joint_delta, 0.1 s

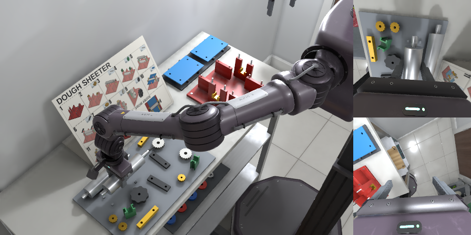R joints 128 66 -136 105 -76 11 -36, 446 -374 218, 0 -1 -100, -33 -94 1, 110. L joints 90 69 -118 61 -65 13 -4, 453 586 85, 0 1 -100, 100 0 0, 43. Torso joints 841. Base. Camera -117 969 1206, 41 -48 -77, -77 -64 0

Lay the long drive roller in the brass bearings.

R499499500499501500500500 L537536532622450444566490 B500500500
